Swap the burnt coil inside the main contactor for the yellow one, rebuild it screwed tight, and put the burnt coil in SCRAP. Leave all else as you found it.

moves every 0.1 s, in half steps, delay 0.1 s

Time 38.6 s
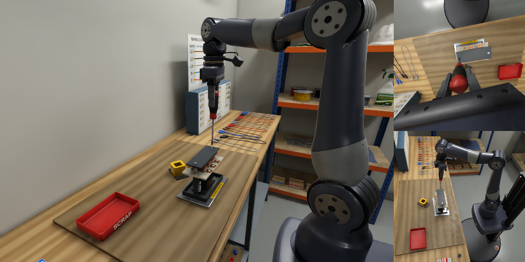C521 R512544421500600501455500410033e566487355

R500500498500614500500
R498500498500614500500
R498498500500614500500
R498498500500616502500
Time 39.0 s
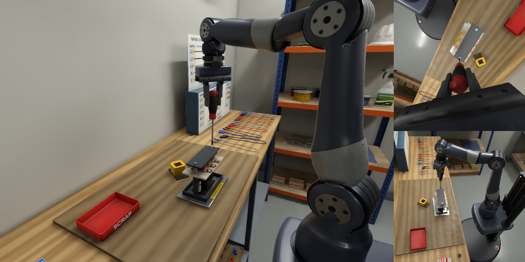C521 R511544421501600500401501487033e565488356

R500500500500616502500
R500500500500616500500
R498498500500616500500
R498498500500614500500
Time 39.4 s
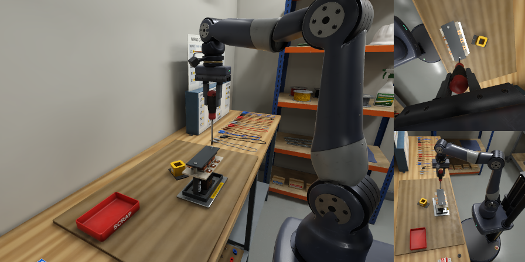C521 R511544421500600500426500567033e565488356

R500500502500616500500
R500500502500616500500
R502500502500608500500
R502508502500566500500
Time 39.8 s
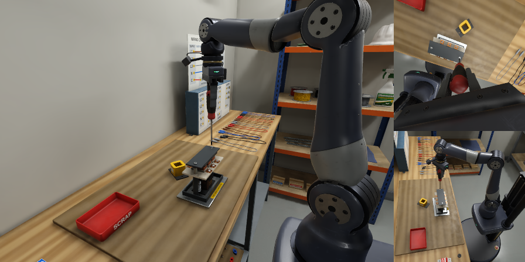C521 R511544421500600499502501600033e565488357

R500516500500516500500
R500512498500456500500
R502504498500408500500
R502504498500386500500
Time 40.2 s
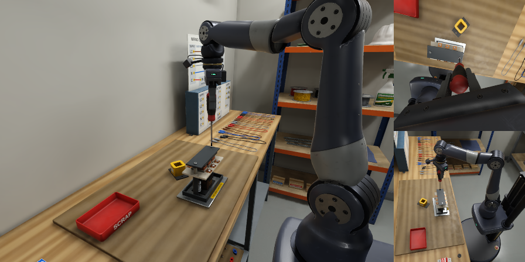C521 R511546421500600500478500598033e565488356

R502504498500384500500
R502504498500384500500
R502504498500384500500
R502504498500382500500
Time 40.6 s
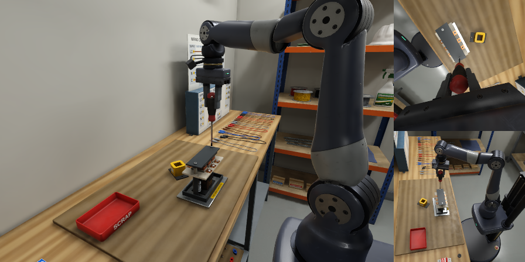C521 R511546421500600500411500546033e565488356

R504504499500382498500
R504504499500382498500
R504504501500384498500
R504504503500382498500
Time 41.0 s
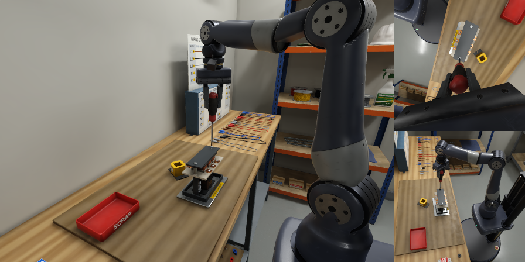C521 R512546420500600501408500461033e566487355

R504504503500384498500
R504504503500384498500
R504504503500384498500
R504504503500382498500
